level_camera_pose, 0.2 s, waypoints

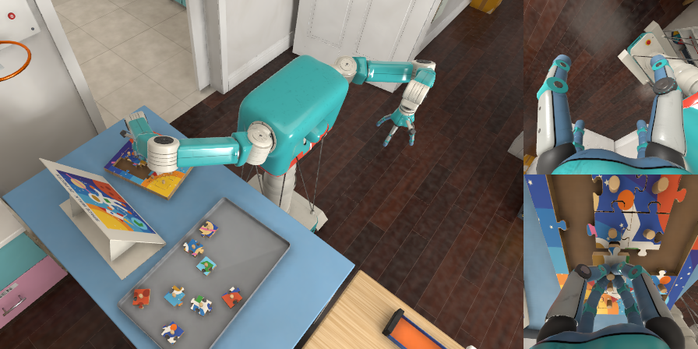R -405 1211 918, -1 100 1, 93 1 36, 7, tips 0 -10 123, 10 0 123, 0 11 123, -11 0 123. L 575 1066 967, 0 100 0, -65 0 -76, 126, tips 0 73 123, 73 0 123, 0 -73 123, -73 0 123. Base. Camera 1277, 4 82 58, 100 -5 0
R399803480499600501593501536007t500500500i500500500m500500500r500500500 L644766492500600500435500424126t500500500i500500500m500500500r500500500 B500500500

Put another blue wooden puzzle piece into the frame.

R399805480499600501593501538000t500507497i488500493m500489494r512500494
